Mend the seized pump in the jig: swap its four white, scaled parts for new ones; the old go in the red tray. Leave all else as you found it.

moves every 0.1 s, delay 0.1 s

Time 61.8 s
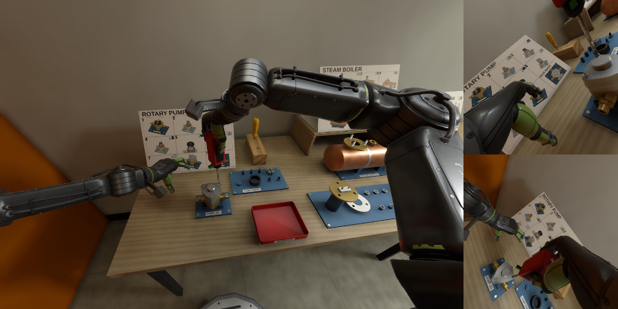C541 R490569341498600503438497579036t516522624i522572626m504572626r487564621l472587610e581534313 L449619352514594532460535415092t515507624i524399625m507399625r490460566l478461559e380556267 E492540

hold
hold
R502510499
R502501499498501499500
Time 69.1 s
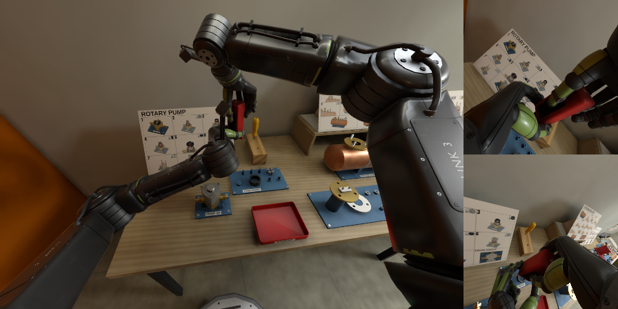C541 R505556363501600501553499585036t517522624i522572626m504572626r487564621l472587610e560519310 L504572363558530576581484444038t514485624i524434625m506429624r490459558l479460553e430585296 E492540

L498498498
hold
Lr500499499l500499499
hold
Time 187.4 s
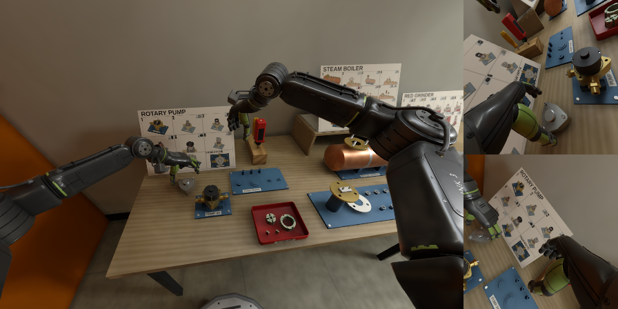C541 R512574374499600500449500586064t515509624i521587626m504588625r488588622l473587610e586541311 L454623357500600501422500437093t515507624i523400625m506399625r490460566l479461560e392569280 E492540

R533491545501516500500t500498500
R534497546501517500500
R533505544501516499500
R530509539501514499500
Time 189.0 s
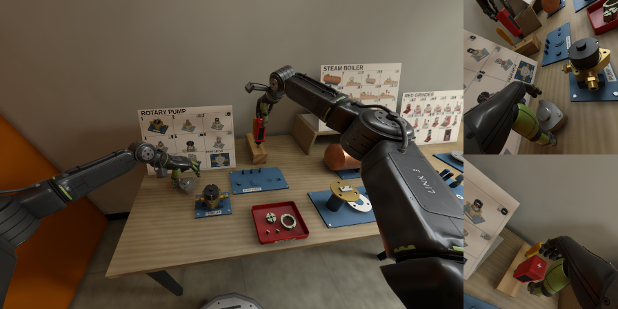C541 R535588407501600501487499599066t515506624i521587626m504587625r488588622l473587610e576548316 L454631357500600500422500437093t515507624i523400625m506399625r490460566l479461560e393573280 E492540

R500513498 L500507499
L500500499
R500497498
R500498498t500505500i500496500m500495500r499495500l499499499 Lt500494500i501505500m500506500
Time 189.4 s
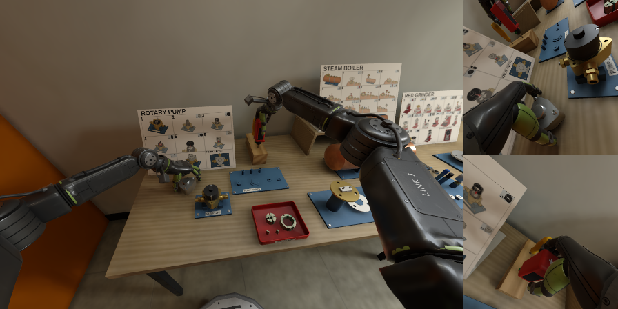C541 R535594407500600501487499599066t515506624i521587626m504587625r488588622l473587610e577550316 L454634357500600500422500437093t515507624i523400625m506399625r490460566l479461560e394574280 E492540

Rl499499499
Rt500505500i500496500m500495500r500495500l499500499 Lt500494500i500504500m500506500
Rt500505500i500496500m500495500r500495500l499502498 Lt499494500i500504500m500506500
Ri500495500m500495500r500495500 Lt499494500i500505500m500506500
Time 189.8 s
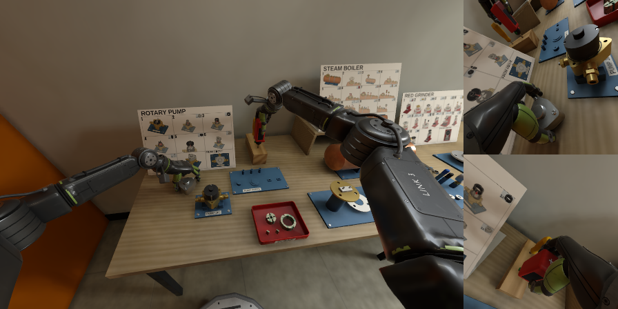C541 R535594407500600501487499599056t515511624i521583626m504582625r487583622l473583611e577550316 L454634357500600500422500437080t515500624i524405625m506406625r490460566l479461560e394574280 E492540

Rt500504500i500495500m500495500r500495500l500505498 Lt500494500m500505500
Rt500504500i500495500m500495500r500495500l500506499 Lt500494500i500505500m500505500
Rt500504500i500495500m500495500r500495500 Lt500495500i500505500m501505500
Rt500504500i500494500m500495500r500495500 Lt500500501i500505500m501505500
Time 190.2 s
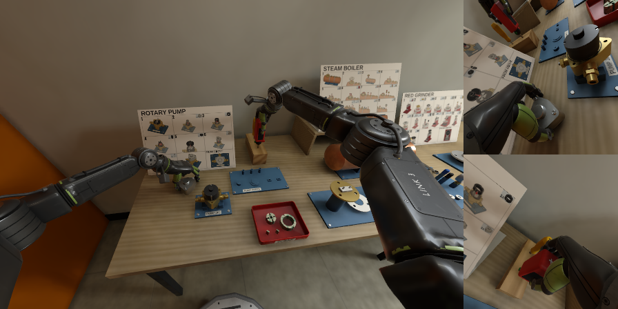C541 R535594407500600501487499599045t515517624i521577626m504575625r487576622l472590609e577550316 L454634357500600500422500437067t515494624i524411625m506413625r490460566l479461560e394574280 E492540

Rt500504500i500494500m500495500r500495500 Li500499500m500501500
Rt500499500i500494500m500499500r500495500 Lt501485500i499505500m500505500r500500499l500500499
Rt500506499i500497499m500498499r500494500l500498501 Lt502470496i499512499m500511498r500500497l500500497
Rt501520496i500491498m500495498r500496500l500497501 Lt503461492i499518499m500517497l501500497
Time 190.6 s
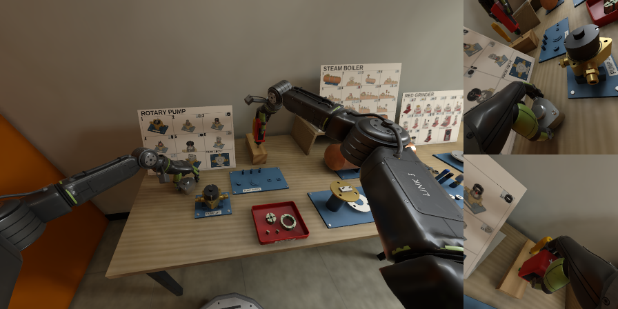C541 R535594407500600501487499599040t515517625i521571626m504572626r487570622l472590609e577550316 L454634357499600500422500437063t515492625i524413625m506415625r490460565l479461559e394574280 E492540

Rt503533491i499485496m500492498 Lr500500497
Rt503535489i499482495m500490497l500499500 Lt502464492i497520498m500519496r500500497l501499498
Rt503535488i499480494m500488496r500498500 Li496521498l500500498
Rt503534489l500499500 Lm501519496r500500497l500500498
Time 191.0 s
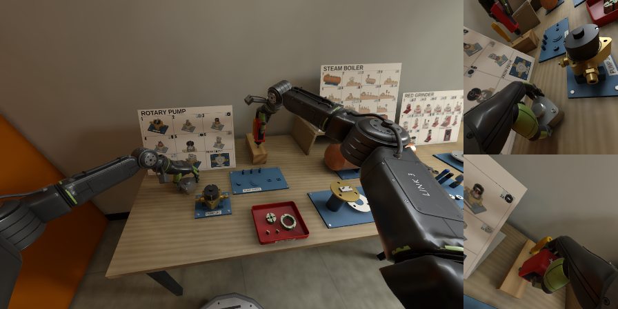C541 R535594407500600501487499599036t515521624i521572626m504572625r487567622l472587610e577550316 L454634357500600500422500437059t515489625i526414625m505416625r490460562l479460556e394574280 E492540

Ri500479494 Lr500500497l500500498
hold
R501496499 L500488499r500499498l500499498
R500491499 L500470499
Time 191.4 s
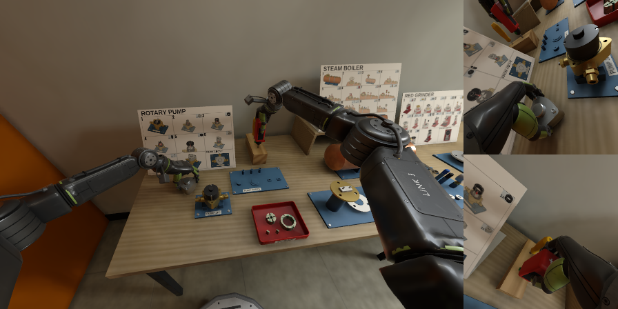C541 R535594407500600501487499599036t515521624i521572626m504572625r487565622l472586610e577550316 L454634357500600500422500438059t515489625i526414625m504416625r490460559l479460553e394574280 E492540

R500482499 L501454499e496478502
R500471498 L501449498r499499498l500499499
R500464497 L502449497
R500463498 L504451495
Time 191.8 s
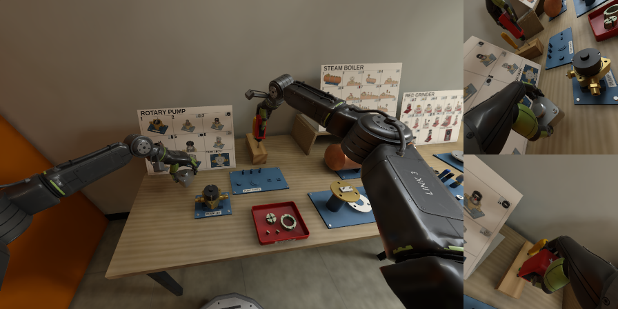C541 R535586407500600501487499599036t515521624i522571626m504572625r487565622l472586610e576545315 L454616357499600501422500437059t515489625i526414625m504416625r490459557l478459552e392564280 E492540

R500465499 L516461487m502518496r500498499
R500466498 L533476476
R494468490500496500500 L545489468500501500500e506492506
R485473475501489500500 L548495465e508492508
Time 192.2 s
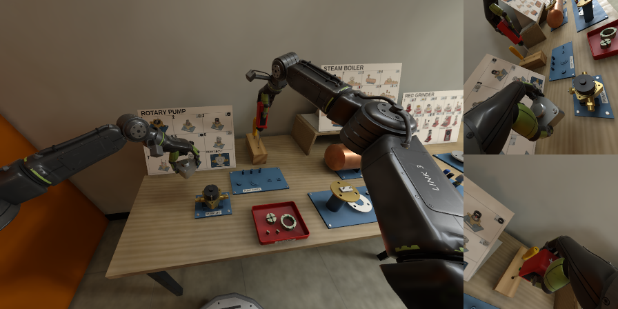C541 R535571406500600501486499599036t515521624i522571626m504572625r487565622l472586610e573539315 L464603349500600500422500437059t515489625i526414626m505416625r490457556l478458551e392559281 E492540

R476478463501483500500e520493492 L545498467500501500500e511495512
R470485455500480500500e520494491 L538503471499501500500e513500512
R467486453501478500500 L526505480e510502508
R467490453500478500500 L511512490e505506504
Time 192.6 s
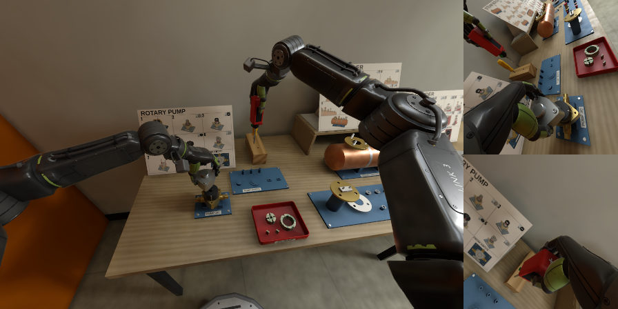C541 R523563390500600502461498592036t515521624i522571626m504572625r487565622l472586610e582536311 L482603337500600500421500439059t515489625i526414626m505416625r490457556l478458551e396558285 E492540

R472490461500481501500 L502511498
R481494472500487501500 L499506499
R489494484500493501500 L500499499
L500499499
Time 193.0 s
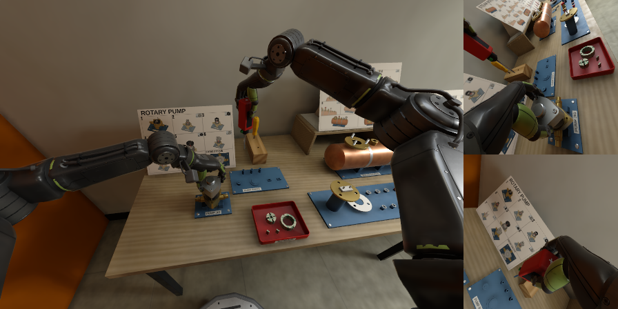C541 R513560376498600503439496579036t515521624i522571626m504572625r487565622l472586610e585536310 L484607335500600500421500439059t515489625i526414626m505416625r490457556l478458551e397559285 E492540

hold
R500499498
hold
Li495521497m502518496
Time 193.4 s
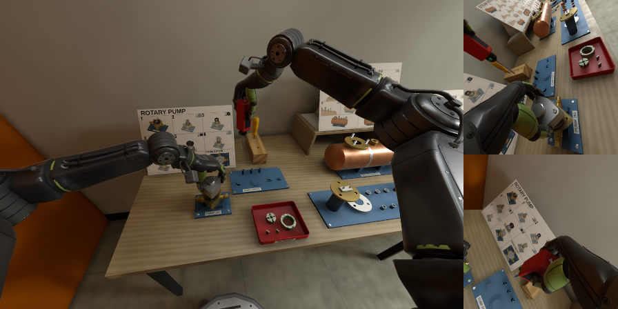C541 R513560375498600503439497579036t515521624i522571626m504572625r487565622l472586610e585536310 L484608336500600500421500439059t515489625i526414626m505416625r490457556l478458551e397560285 E492540

R500497499
hold
L500497498
hold
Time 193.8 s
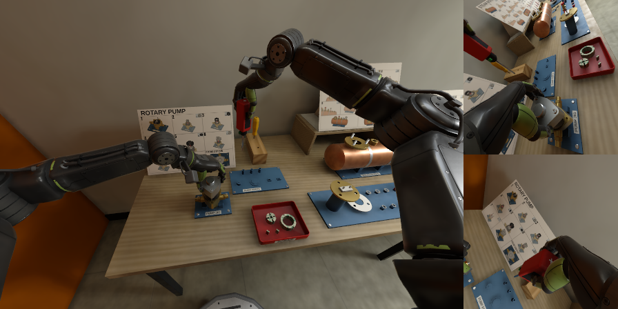C541 R513560375498600503439497579036t515521624i522571626m504572625r487565622l472586610e585536310 L484608335500600500421500439059t515489625i525414625m505417625r490457556l478458551e397560285 E492540

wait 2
L499497499500501500500
L498498499
L498498499500501500500
Rt505534488m501487496 L499499498499502499500
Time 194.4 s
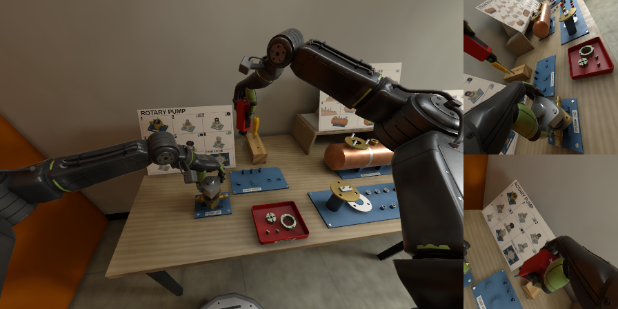C541 R513560375498600503439497579036t515521624i522571626m504572625r487565622l472586610e585536310 L483608335500600500420500440059t515489625i525414625m505417625r490457556l478458551e396560285 E492540

hold
L500500499t501464491m503518496
L500500499
L500501498
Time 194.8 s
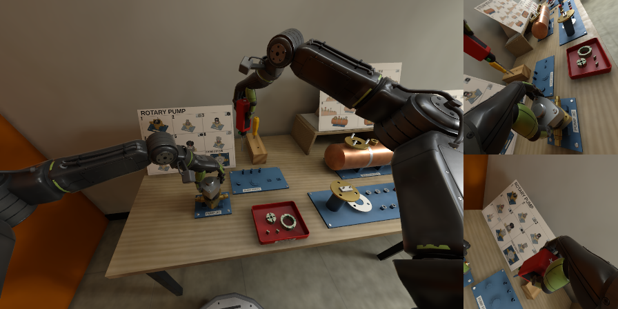C541 R513560375498600503439497579036t516521624i522572626m505572625r487565622l472586610e585536310 L483609335501600499419500441059t515490625i525415625m505417625r490457556l478458551e396561285 E492540

L500501498
L500501499
L500500499
Rt502534489i498479494 L500500499
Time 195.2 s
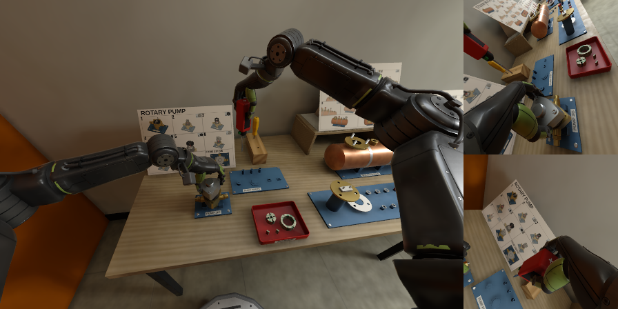C541 R513560375498600503439497579036t516521624i522572626m505572625r487565622l472586610e585536310 L483610335501600499419500441059t514490624i525415625m505416625r490457556l478458551e396561285 E492540

hold
hold
hold
L500502498
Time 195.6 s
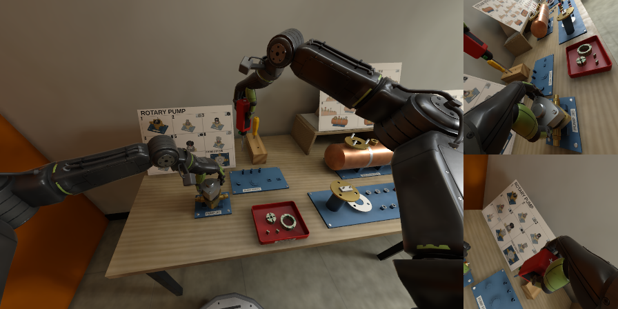C541 R513560375498600503439497579036t516521624i520572626m504572625r487565622l472586610e585536310 L483611335501600499419500441059t514490624i525415625m505416625r490457556l478458551e396562285 E492540

L500506498501499500500
L500508498
L500507499500499500500
L500505499
